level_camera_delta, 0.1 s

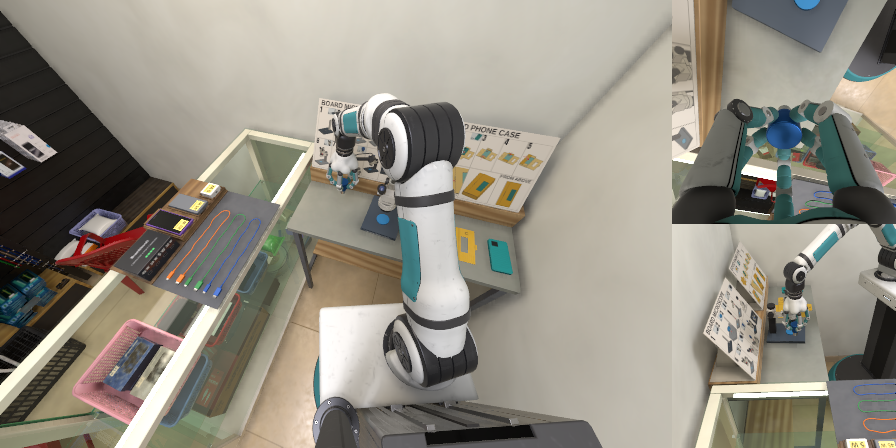R 30 636 640, 0 100 1, -80 0 -60, 35, tips 0 -25 146, 24 -8 146, 15 21 146, -15 21 146, -24 -8 146. Base. Camera 847, 0 82 57, 100 0 0

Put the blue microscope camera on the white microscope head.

R544469494500502500485t500521489i472509482m483477483r517476483l527509483
